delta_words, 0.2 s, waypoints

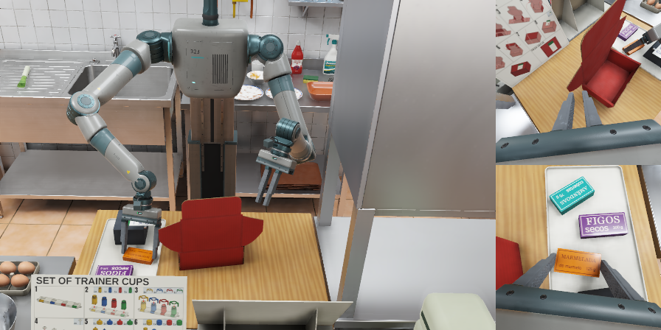R -346 1234 1384, -7 93 -37, -98 0 20, 104. L 84 1025 1427, -30 85 -44, -82 0 57, 19. Base. Camera 1264, 2 53 85, 100 -3 0

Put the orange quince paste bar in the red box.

R up 4 close 7 L right 0 B500500500
